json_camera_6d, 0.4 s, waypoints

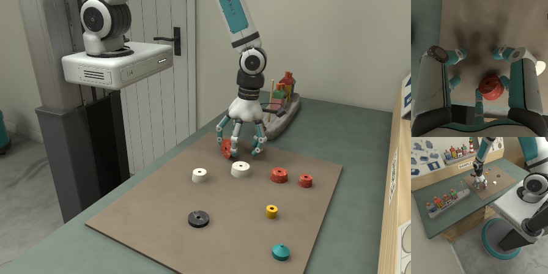R 107 25 938, -9 91 40, -88 12 -47, 89, tips 0 -52 147, 49 -16 147, 32 42 147, -32 42 147, -49 -16 147. Base. Camera 1292, 1 -90 -44
{"arm": {"position": [0.107, 0.025, 0.938], "rotation": [0.472, 0.390, -0.791, -0.877, 0.117, -0.466], "gripper": 0.089, "thumb": [0.000, -0.052, 0.147], "index": [0.049, -0.016, 0.147], "middle": [0.032, 0.042, 0.147], "ring": [-0.032, 0.042, 0.147], "little": [-0.049, -0.016, 0.147]}, "base": [0.000, 0.000, 0.000]}

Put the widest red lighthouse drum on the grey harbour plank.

{"arm": {"position": [0.107, 0.025, 0.937], "rotation": [0.472, 0.390, -0.791, -0.877, 0.117, -0.466], "gripper": 0.077, "thumb": [0.000, -0.048, 0.146], "index": [0.045, -0.014, 0.146], "middle": [0.028, 0.038, 0.146], "ring": [-0.028, 0.038, 0.146], "little": [-0.045, -0.015, 0.146]}, "base": [0.000, 0.000, 0.000]}
